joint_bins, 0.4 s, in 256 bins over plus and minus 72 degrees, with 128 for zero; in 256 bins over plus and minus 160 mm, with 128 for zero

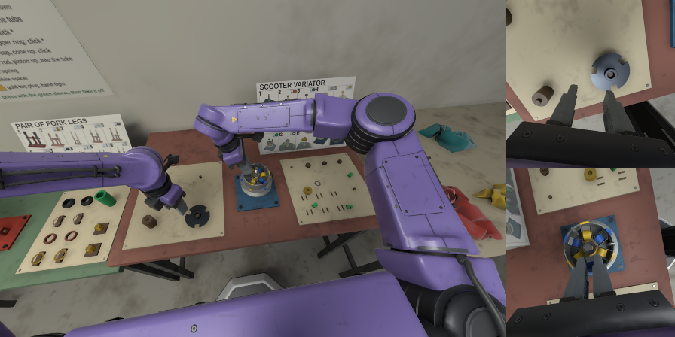R joints 108 11 74 88 59 125 121, 472 -46 148, -2 -37 -93, -100 4 0, 13. L joints 146 40 30 130 -48 -64 -133, 390 189 101, 2 0 -100, -51 -86 0, 42. Torso joints 702. Base. Head -9 53. Camera 124 -12 604, 60 -9 -80, -15 -99 0

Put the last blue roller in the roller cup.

128 128 128 128 128 128 128 0 128 128 128 128 128 128 128 113 128 128 128 128 128 128
